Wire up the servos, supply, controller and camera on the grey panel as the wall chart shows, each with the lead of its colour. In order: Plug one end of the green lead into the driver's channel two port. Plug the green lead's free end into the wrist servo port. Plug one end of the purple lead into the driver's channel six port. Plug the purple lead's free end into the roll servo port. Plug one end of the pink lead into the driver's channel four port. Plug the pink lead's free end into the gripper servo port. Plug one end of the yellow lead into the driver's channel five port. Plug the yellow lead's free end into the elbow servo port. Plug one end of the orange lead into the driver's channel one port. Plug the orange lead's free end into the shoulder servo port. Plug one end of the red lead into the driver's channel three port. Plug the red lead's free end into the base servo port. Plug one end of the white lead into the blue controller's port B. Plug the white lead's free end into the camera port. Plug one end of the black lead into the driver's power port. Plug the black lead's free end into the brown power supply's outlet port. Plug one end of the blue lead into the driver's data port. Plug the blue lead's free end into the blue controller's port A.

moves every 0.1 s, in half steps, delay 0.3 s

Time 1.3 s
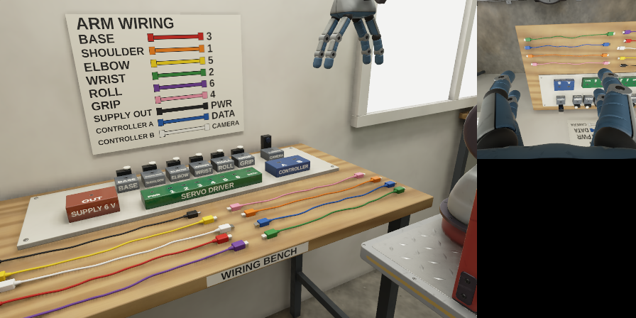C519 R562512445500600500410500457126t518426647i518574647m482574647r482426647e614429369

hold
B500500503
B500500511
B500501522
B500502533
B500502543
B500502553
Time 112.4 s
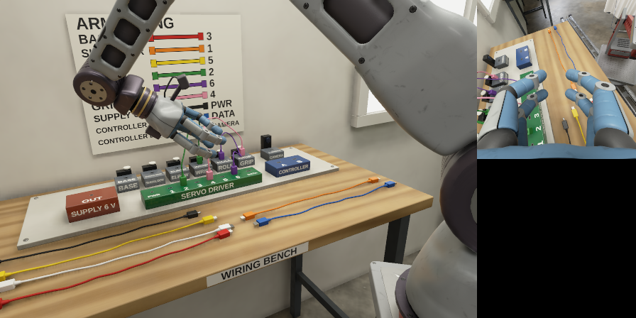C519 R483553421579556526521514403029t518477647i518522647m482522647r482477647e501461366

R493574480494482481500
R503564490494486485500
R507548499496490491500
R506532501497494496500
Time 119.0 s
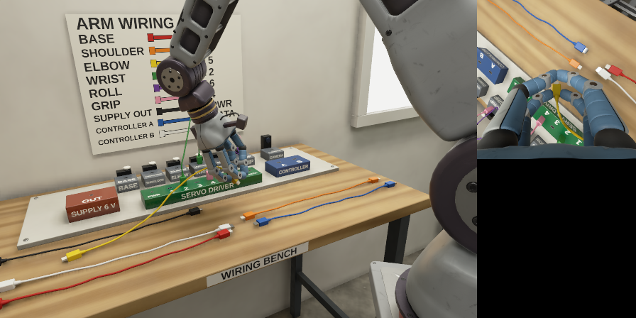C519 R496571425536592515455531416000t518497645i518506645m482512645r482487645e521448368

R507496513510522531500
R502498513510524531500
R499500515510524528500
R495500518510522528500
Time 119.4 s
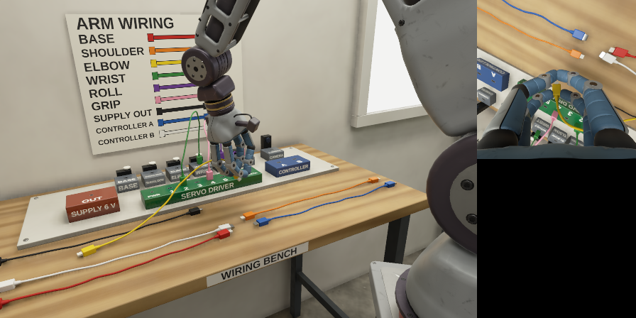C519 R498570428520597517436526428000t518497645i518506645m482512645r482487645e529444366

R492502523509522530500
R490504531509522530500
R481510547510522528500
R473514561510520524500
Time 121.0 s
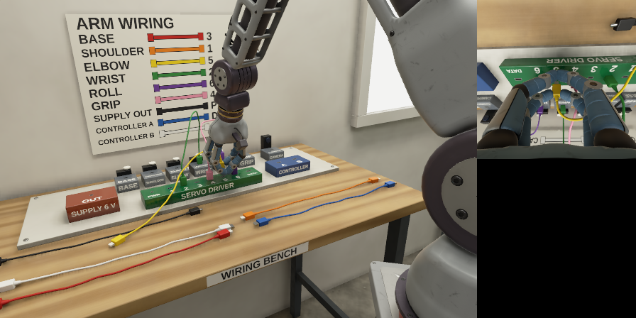C519 R488576451485594531410500457000t518497645i518506645m482512645r482487645e532448377

R503508499
R502510501
R500512500
R500512500
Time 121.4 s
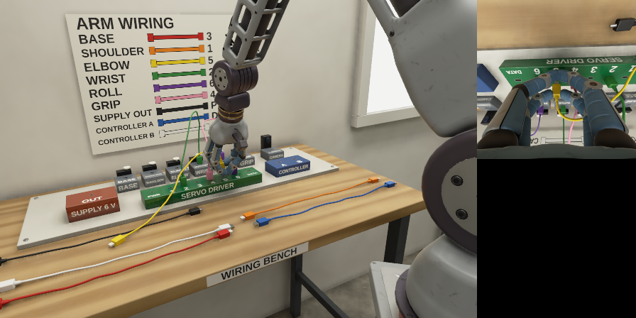C519 R488577451485594531409499458000t518497645i518506645m482512645r482487645e532448377

R501512498
R501512498
R502512496
R502510496
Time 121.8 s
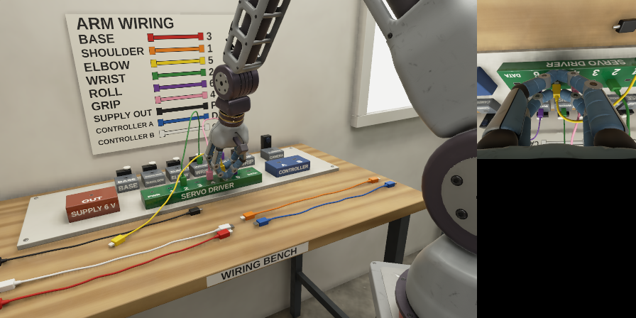C519 R488579451485594531409499457000t518497645i518506645m482512645r482487645e532449378

hold
hold
hold
Ri500463472r500538475
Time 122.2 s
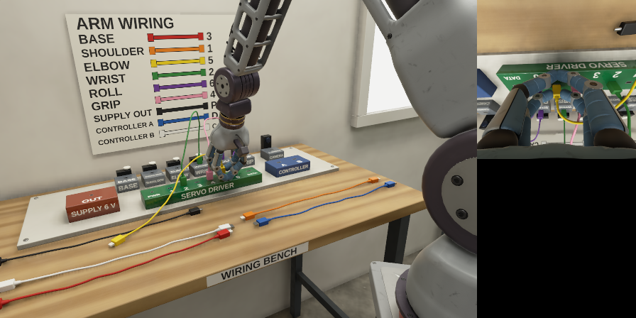C519 R488580451485594531410499457000t518497645i518506645m482513645r482487645e531449379

R500504500t500518488i500472482m500469483r500530483
R500500500t500501497i500493495m500488495r500512495
Rt500488501i500509501m500502501r500498501
Rt500488501i500511501m500504501r500496501
R500500500m500504501r500496501
Ri500506501m500503501r500497501
R500494500m500503501r500497501
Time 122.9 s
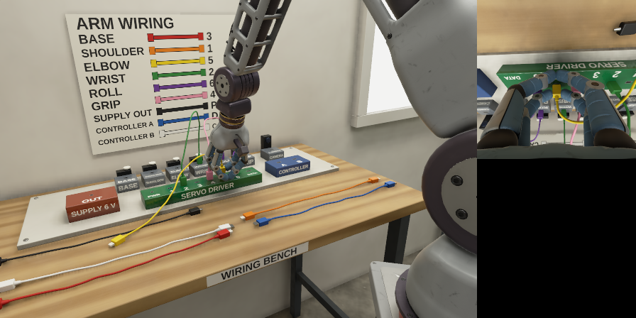C519 R488580451485594531410499457002t518490645i518508645m482514646r482486646e531449379

R500490500i500500501m500501500r500499500
R500488500t500504500i500496500m500496500r500504500
R499490502m500494500r500505500
R499492502i500496500m500495500r500505500
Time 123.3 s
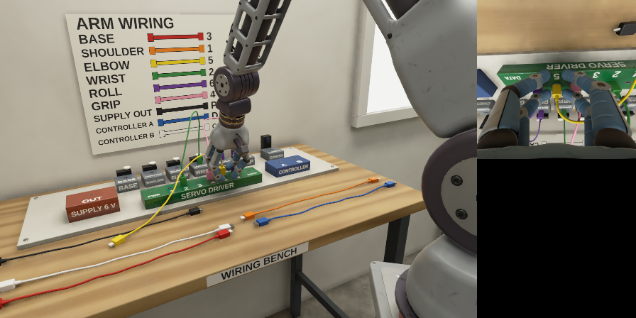C519 R488579451485594531409499458017t518483646i518516646m482517647r482483647e531449378

Rt500504498i500492497m500492496r500508497
R499500502t500507498i500488496m500488495r500511496
R499504502t500508497i500488495m500488495r500511495
R501508503t500506498i500491497m500489496r500511496
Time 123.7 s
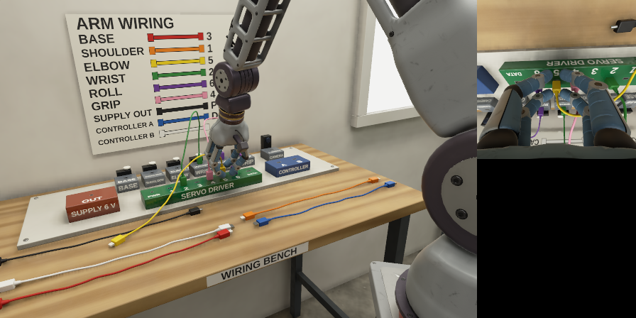C519 R488577451485594531409499458009t518487646i518512646m482513647r482487647e532448377

R500512500t500496502i500507503m500502501r500499501
R501516498t500496502m500502502
R501520498t500497502m500503502r500498502
R501520498
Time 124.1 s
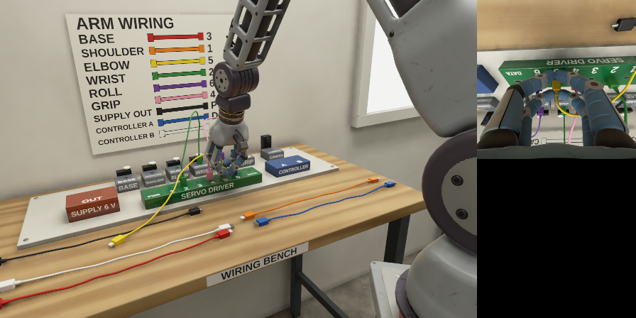C519 R488578451485594531409499457000t518492645i518504644m482510645r482490645e532448378

R501522498m500503502
R501526498r500497502
R500500500498500499500m500504502
Rm500504503
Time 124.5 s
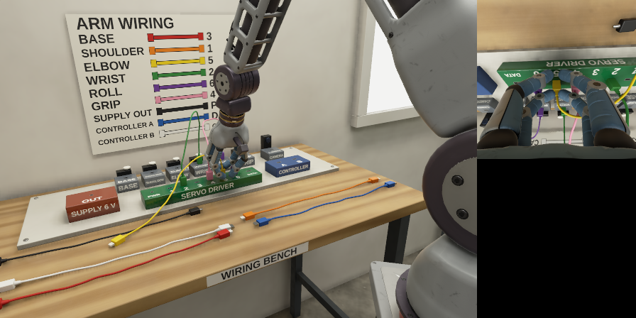C519 R488579451484593532410499457007t518488647i518511647m482510646r482490646e532449378

Rr500497502
Rm500499500r500501500
Rm500498499
Rm500497499
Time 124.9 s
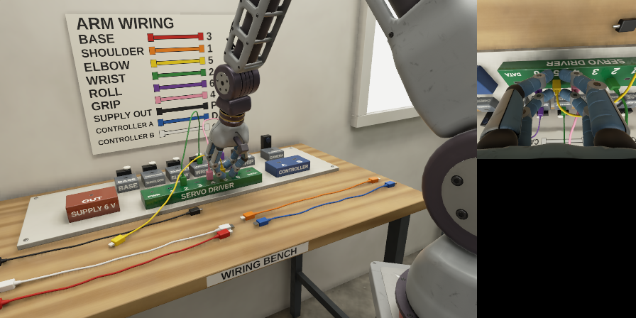C519 R488579451484594532410499457007t518488647i518511647m482514648r482487647e532449378

Rm500497499r500501499
R503500495498500499500m500498499
R510496482m500498498
R517492466t500498500i500502500m500499498r500500499
R524486447498500499500t500497500i500504500m500502499r500497500
R526480437496504500500t500498500i500502500m500502501r500498500
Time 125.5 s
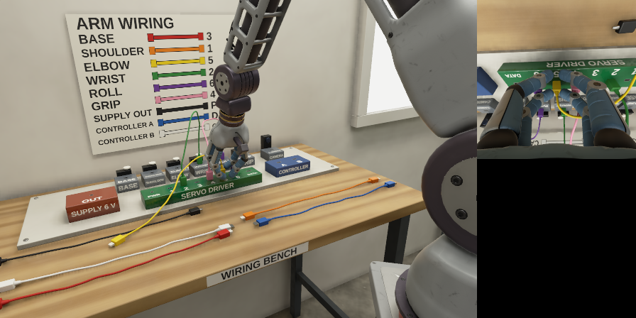C519 R488579451485594531410499457007t518488647i518511647m482512647r482488647e532449378

R515470435484510500500t500496500i500504500m500505501r500495500
R499464440472516501500t500498500i500502500m500503501r500498500
R484464450467518502500t500495500i500505500m500506500r500495500
R475466459464518503500t500499500i500501500m500502500r500499500
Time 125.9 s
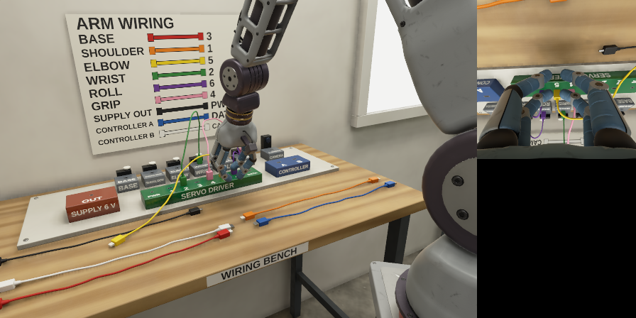C519 R493575439486595529409499459012t518486647i518514647m482513646r482486647e535444371

R465474465462518502500t500496500i500504500m500505500r500496500
R457478467465520501500t500499500i500502500m500502500r500498500
R451486469465520501500t500496500i500505500m500505500r500495500
R447488471465518501500t500499500i500502500m500501500r500499500
